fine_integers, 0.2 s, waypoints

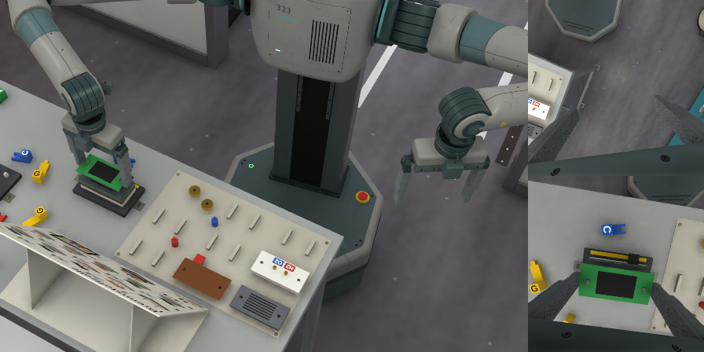R 512 -363 941, 0 0 -100, 17 99 0, 119. L 449 360 1092, 0 0 -100, -39 92 0, 128. Base. Camera 1326 264 2279, -56 -17 -81, -31 95 2
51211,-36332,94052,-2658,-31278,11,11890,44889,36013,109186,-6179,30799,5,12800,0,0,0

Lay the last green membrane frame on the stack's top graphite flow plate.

51211,-36322,93267,-2648,-31305,26,11399,44902,35998,109187,-6180,30804,-15,12800,1,1,2
